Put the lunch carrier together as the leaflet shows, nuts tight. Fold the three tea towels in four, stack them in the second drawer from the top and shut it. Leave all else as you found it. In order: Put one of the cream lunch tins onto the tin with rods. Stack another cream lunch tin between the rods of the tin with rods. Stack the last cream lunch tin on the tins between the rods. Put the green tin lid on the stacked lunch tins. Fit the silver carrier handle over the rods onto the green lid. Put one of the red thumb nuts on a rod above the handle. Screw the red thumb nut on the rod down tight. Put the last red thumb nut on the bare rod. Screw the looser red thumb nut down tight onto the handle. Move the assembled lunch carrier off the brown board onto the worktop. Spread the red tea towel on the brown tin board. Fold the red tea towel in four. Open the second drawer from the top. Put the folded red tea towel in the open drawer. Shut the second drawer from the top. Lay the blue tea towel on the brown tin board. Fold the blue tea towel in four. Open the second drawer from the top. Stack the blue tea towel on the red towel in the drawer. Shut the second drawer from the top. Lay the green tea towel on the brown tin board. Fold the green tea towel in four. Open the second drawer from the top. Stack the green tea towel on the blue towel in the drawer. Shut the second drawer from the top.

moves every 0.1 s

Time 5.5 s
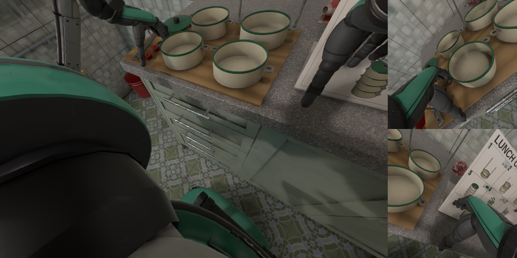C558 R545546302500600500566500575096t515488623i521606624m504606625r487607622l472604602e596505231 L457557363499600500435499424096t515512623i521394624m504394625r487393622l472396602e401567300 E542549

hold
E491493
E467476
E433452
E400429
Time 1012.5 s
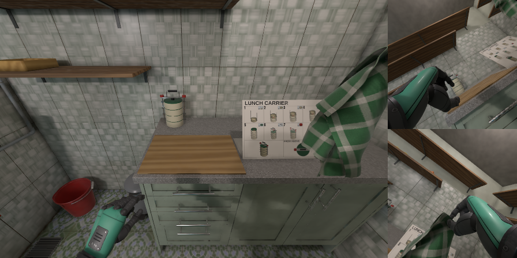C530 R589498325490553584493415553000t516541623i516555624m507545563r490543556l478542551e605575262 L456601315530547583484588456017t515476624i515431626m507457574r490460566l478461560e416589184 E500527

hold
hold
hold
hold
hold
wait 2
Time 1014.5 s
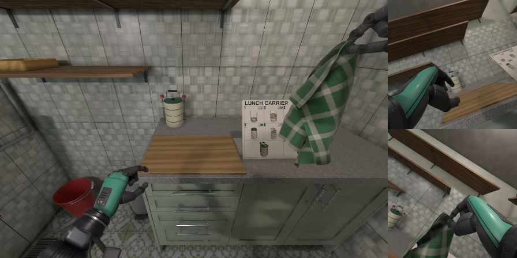C530 R575495334477553582485415551000t516541623i516555624m507545563r490543556l478542551e605571267 L458585330541552575504582442017t515476624i515431626m507457574r490460566l478461560e408596202 E500527

R480496513500493500500 L502476519494500491500
R479496513500493500500 L502475518494499491500
R479496513500493500500 L502474517494499491500
R479495513501493501500 L503474515494500491500
R479496512501493501500 L503473512494500491500
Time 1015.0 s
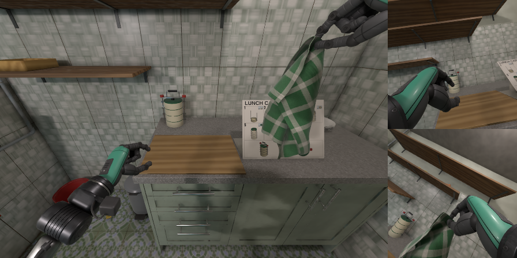C530 R563493341466553578478415549000t516541623i516555624m507545563r490543556l478542551e603567272 L459571339549552570518572433017t515476624i515431626m507457574r490460566l478461560e406600220 E500527

R479496512500493500500 L503472510493500490500t501501500i500499500
R478496511500492500500 L502473508493499490500
R478496511500492500500 L502474506493499489500t500502500i499498500
R478496511501491500500 L503474503492500488500i500499500
R479497511501490500500 L503473501492500488500t500502500i500498500e506499531
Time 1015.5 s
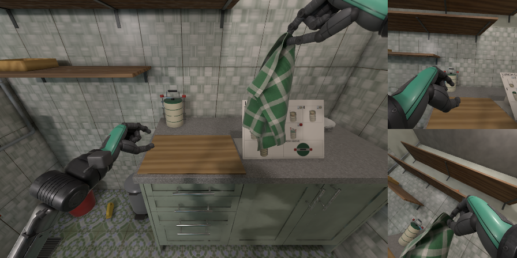C530 R551491347456553572471415545000t516541623i516555624m507545563r490543556l478542551e599564279 L461557343559550563532558425019t515477624i515429626m507457574r490460566l478461560e410602236 E500527

R478497510500489501500 L503472500492500489500e507498531
R478497510500490501500 L504472499492500489500t500502500i500498500e510497532
R477497509500490500500 L504471497492499489500e511495533
R477497509500489500500 L504471496492499489500t500502500i500498500e511493535
R477496509501489500500 L504470497492500489500e511491536
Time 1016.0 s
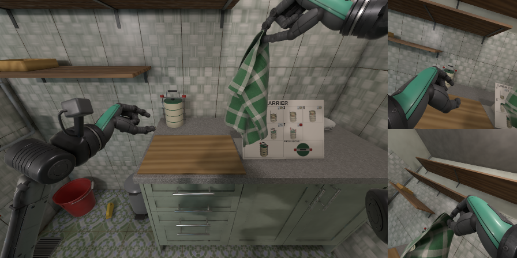C530 R540490352443554563464416540000t516541623i516555624m507545563r490543556l478542551e592561286 L463543342568546558543540419022t515479624i515427626m507457574r490460566l478461560e415600254 E500527

R477497509500490500500 L504471497492500489500t500502500i500498499e511488537
R477497509500490501500 L504471497492499489500
R477498509500490501500 L504471497492499488500t500502500i500498500
R478497509500490500500 L504470497493500489500
R479497508500490500500 L504471497493500489500t500502500
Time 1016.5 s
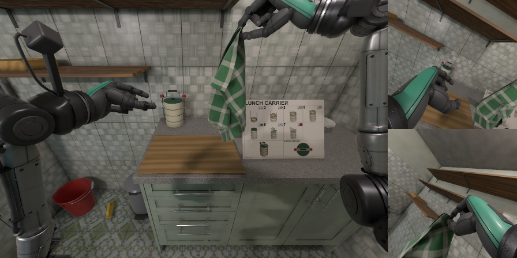C530 R527488357432553550457415532000t516541623i516555624m507545563r490543556l478542551e583558293 L466526340576538552550517415026t515481624i515424625m506457574r490460566l478461560e422592273 E500527

R482497507501491500500 L504474497493500490500i500499500
R486498506501493500500 L503478497494500492500
R491499504500496500500 L502484498496500494500e502485515
R494499502500498500500 L501490499498500496500e495490508
R497499500 Le495495502
